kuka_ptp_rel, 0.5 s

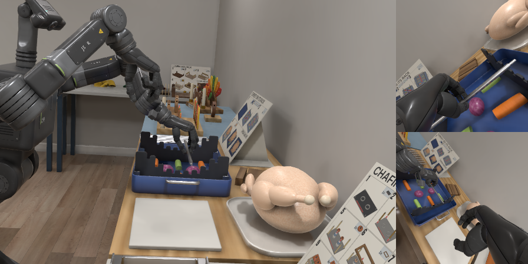R joints 112 67 -63 107 98 -93 19, 422 -294 1182, 0 0 -100, 90 43 0, 32, tips 15 23 124, 23 71 125, 7 70 126, -10 40 66, -21 39 60. L joints 115 19 -119 102 47 -63 99, 579 34 957, 28 2 -96, -96 5 -28, 7, tips 16 -35 125, 21 -57 125, 4 -56 126, -12 -54 122, -27 -52 109. Torso joints 255. Base. Camera 488 -1456 1349, 8 97 -21, 99 -6 8

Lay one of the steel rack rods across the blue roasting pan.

R: PTP_REL {A1 -0.02, A2 -0.03, A3 -0.01, A4 -0.06, A5 -0.02, A6 0.00, A7 -0.03}
R: GRIP(32.2)
L: PTP_REL {A1 -0.07, A2 0.21, A3 -0.09, A4 -0.04, A5 -0.12, A6 0.19, A7 -0.11}
L: GRIP(0.0)
